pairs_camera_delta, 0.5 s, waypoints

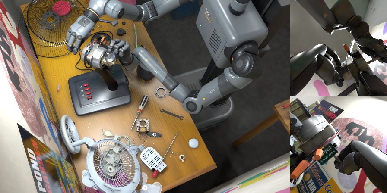R -281 -184 1144, -47 74 49, -31 38 -87, 0, tips 16 43 121, 24 50 124, 6 49 121, -14 43 56. L -139 -170 1133, -43 41 -81, -28 79 55, 0, tips 17 -38 107, 24 -51 109, 6 -45 65, -13 -42 58. Base. Camera 1384, 4 -38 -93

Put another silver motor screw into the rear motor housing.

R: position x=+0 y=-1 z=-1 rotation rx=+0.1 ry=+0.0 rz=+0.0 grip=+1 thumb thumb_x=+6 thumb_y=+28 thumb_z=-15 index index_x=-1 index_y=-18 index_z=-9 middle middle_x=+0 middle_y=-9 middle_z=-5 ring ring_x=+0 ring_y=-1 ring_z=+0 | L: position x=-4 y=+2 z=+4 rotation rx=+1.6 ry=-1.1 rz=+3.2 grip=+1 thumb thumb_x=+1 thumb_y=-2 thumb_z=-1 index index_x=+0 index_y=+3 index_z=-2 middle middle_x=+0 middle_y=+0 middle_z=+0 ring ring_x=+0 ring_y=+1 ring_z=+1 | base forward=+0 left=+0 turn_left=+0.0
